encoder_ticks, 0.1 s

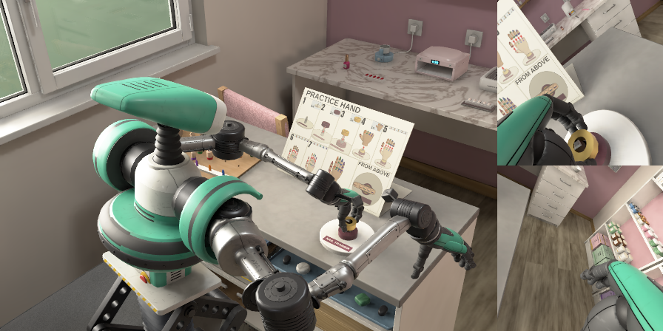R joints 90 115 -73 115 -97 63 -156, 382 -542 170, 1 0 -100, 94 -34 1, 96, tips 15 -12 123, 21 106 124, 4 106 125, -13 107 122, -28 104 102. L joints 91 -14 -93 75 43 -90 97, 480 -211 60, 9 -2 -100, -99 -11 -8, 34, tips 15 -19 124, 23 -69 124, 6 -68 126, -10 -43 56, -22 -42 51. Torso joints 238. Base. Camera -523 -998 1037, 54 66 -52, 75 -65 -5
3072,3355,1215,3358,942,2762,271,96,15,-12,123,21,106,124,4,106,125,-13,107,122,-28,104,102,3085,1891,993,2897,2533,1023,3149,34,15,-19,124,23,-69,124,6,-68,126,-10,-43,56,-22,-42,51,238,0,0,2048

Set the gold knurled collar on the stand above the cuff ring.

3072,3353,1215,3356,943,2763,269,96,15,-12,123,21,106,124,4,106,125,-13,107,122,-28,104,102,3079,1889,987,2893,2532,1028,3152,19,17,-48,117,22,-67,123,5,-47,119,-10,-43,56,-21,-41,51,237,0,0,2048
